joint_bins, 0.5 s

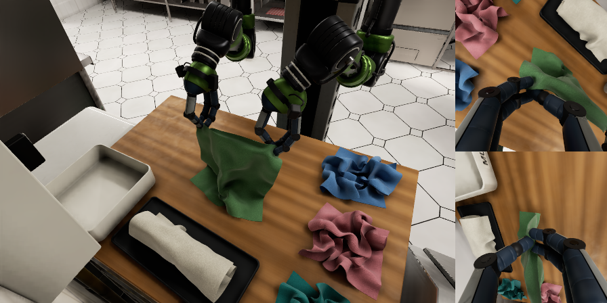R joints -21 7 121 -22 -79 -156, 555 -95 161, 24 0 -97, -96 14 -23, 0, tips 0 -5 142, 12 5 144, -12 6 144. L joints -9 7 122 29 -85 130, 554 102 162, 32 0 -95, 45 -88 15, 0, tips 0 2 141, 12 -5 145, -12 -2 143. Torso joints 686. Base. Camera 960 251 600, -57 -39 -72, -50 87 -7

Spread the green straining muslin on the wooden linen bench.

119 99 134 122 137 142 0 128 128 128 128 128 128 128 128 128 124 100 133 128 139 127 0 128 128 128 128 128 128 128 128 128 128 128 128 128
